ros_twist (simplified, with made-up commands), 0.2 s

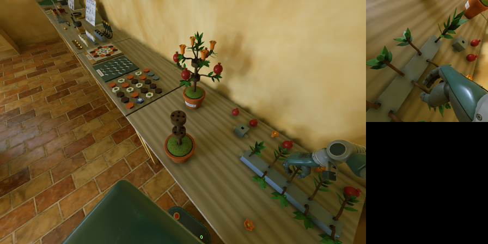R 548 -281 890, -12 -39 -91, 19 89 -41, 18, tips 15 30 124, 24 63 125, 6 63 126, -10 40 66, -22 39 60. Base. Camera 116 37 1514, 50 34 -79, 56 -83 0

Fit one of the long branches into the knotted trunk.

twist: {linear: {x: -0.004, y: -0.008, z: -0.019}, angular: {x: 0.03, y: 0.00, z: 0.00}}
gripper: {position: 0.018}
thumb: {thumb_x: 0.000, thumb_y: 0.000, thumb_z: 0.000}
index: {index_x: 0.000, index_y: 0.000, index_z: 0.000}
middle: {middle_x: 0.000, middle_y: 0.000, middle_z: 0.000}
ring: {ring_x: 0.000, ring_y: 0.000, ring_z: 0.000}
little: {little_x: 0.000, little_y: 0.000, little_z: 0.000}
cmd_vel: {linear: {x: 0.000, y: 0.000}, angular: {z: 0.00}}
